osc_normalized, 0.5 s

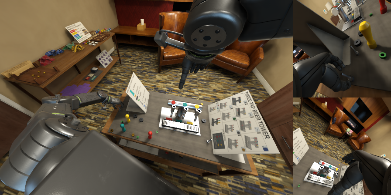R 407 57 569, 0 0 -100, 100 0 0, 81, tips 13 -10 103, 18 89 104, 3 90 105, -11 90 102, -24 88 86. L 416 485 62, 0 0 -100, -79 62 0, 36, tips 12 -15 104, 20 -64 105, 5 -64 105, -8 -34 56, -18 -33 50. Base. Camera 120 41 773, 56 32 -77, 49 -87 0

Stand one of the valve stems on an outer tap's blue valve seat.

[0.000, 0.000, 0.000, 0.000, 0.000, 0.000, -1.00, 0.000, 0.000, 0.000, 0.000, 0.000, 0.000, 0.000, 0.000, 0.000, 0.000, 0.000, 0.000, 0.000, 0.000, 0.000, 0.011, 0.010, -0.101, 0.000, 0.000, 0.000, 0.11, 0.000, 0.000, 0.000, 0.000, 0.000, 0.000, 0.000, 0.000, 0.000, 0.000, 0.000, 0.000, 0.000, 0.000, 0.000, 0.000, 0.000, 0.000]
